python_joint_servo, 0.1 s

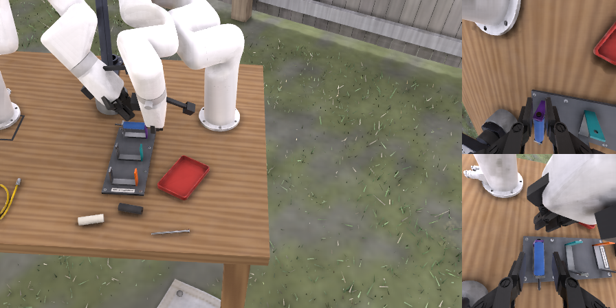R joints 12 -15 76 148 159 4 -155, 139 67 925, 19 63 -75, 98 -8 18, 40. L joints -29 -83 73 160 66 109 75, 168 151 903, -34 3 -94, 94 -8 -34, 19. Camera 1184 256 1816, -70 7 -71, 5 100 5
right.servo_j([0.215, -0.257, 1.323, 2.584, 2.775, 0.077, -2.697])
right.gripper.move(0.040)
left.servo_j([-0.506, -1.445, 1.267, 2.784, 1.157, 1.895, 1.305])
left.gripper.move(0.019)

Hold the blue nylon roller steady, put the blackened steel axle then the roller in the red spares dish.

right.servo_j([-0.039, -0.275, 1.567, 2.585, 2.792, 0.145, -2.701])
left.servo_j([-0.479, -1.451, 1.308, 2.786, 1.210, 1.888, 1.340])
